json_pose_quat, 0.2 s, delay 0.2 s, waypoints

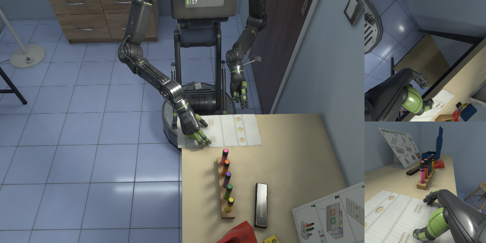R 558 -19 18, 5 60 -80, 100 0 6, 74, tips 16 2 125, 24 91 126, 7 91 125, -10 40 66, -21 39 60. L 393 169 5, 100 -3 0, 0 -19 98, 34, tips 15 -22 124, 23 -71 125, 6 -72 125, -10 -40 66, -21 -39 60. Base. Camera 1172 -109 967, -58 0 -81, 3 100 -3
{"right": {"position": [0.558, -0.019, 0.018], "rotation": [0.202, -0.663, -0.679, -0.242], "gripper": 0.074, "thumb": [0.016, 0.002, 0.125], "index": [0.024, 0.091, 0.126], "middle": [0.007, 0.091, 0.125], "ring": [-0.010, 0.040, 0.066], "little": [-0.021, 0.039, 0.060]}, "left": {"position": [0.393, 0.169, 0.005], "rotation": [0.457, 0.551, 0.444, 0.539], "gripper": 0.034, "thumb": [0.015, -0.022, 0.124], "index": [0.023, -0.071, 0.125], "middle": [0.006, -0.072, 0.125], "ring": [-0.010, -0.040, 0.066], "little": [-0.021, -0.039, 0.060]}, "base": [0.000, 0.000, 0.000]}

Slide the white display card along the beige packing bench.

{"right": {"position": [0.554, -0.019, 0.008], "rotation": [0.201, -0.660, -0.682, -0.242], "thumb": [0.015, 0.001, 0.125], "middle": [0.006, 0.091, 0.125], "ring": [-0.010, 0.041, 0.067]}, "left": {"index": [0.023, -0.070, 0.125], "little": [-0.022, -0.039, 0.059]}}
